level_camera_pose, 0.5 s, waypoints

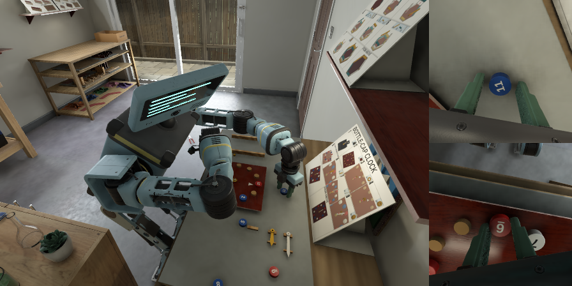R -28 701 730, 0 100 -2, -15 2 99, 29. L 279 726 651, -1 100 1, 50 1 -87, 46. Base. Camera 1606, -1 59 81, 100 3 0
R493675432500600498485502599029 L570682413499600501550501413046 B500500500

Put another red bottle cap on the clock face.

R493676432500600498485502599046 L570682413499600501549501413025
